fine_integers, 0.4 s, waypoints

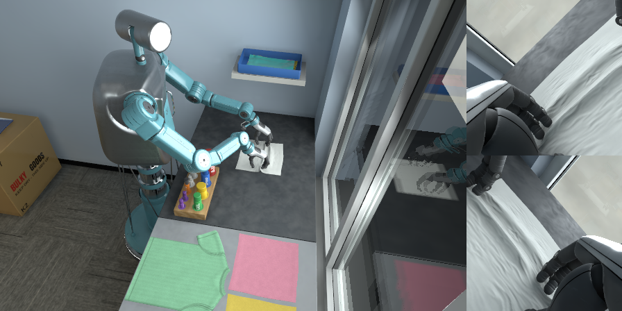R 555 -63 15, 0 0 -100, 100 -5 0, 34, tips 15 22 124, 21 75 126, 4 68 125. L 609 110 15, 0 0 -100, -96 27 0, 34, tips 15 -22 124, 21 -75 126, 4 -68 125. Base. Camera 270 -1239 1193, 10 73 -68, 99 -11 2
55521,-6286,1543,-22743,-21617,-15,3448,1512,2223,12432,2089,7526,12585,387,6816,12478,60876,11018,1540,18997,-24985,-7,3387,1521,-2236,12416,2106,-7472,12579,364,-6773,12483,0,0,0

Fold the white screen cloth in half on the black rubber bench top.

54777,-6114,1148,-22704,-21707,25,3257,1520,2240,12433,2078,6727,12455,388,7050,12487,60138,11337,1118,18967,-24923,-187,3122,1536,-2247,12418,2110,-6892,12475,463,-7025,12482,8,23,2
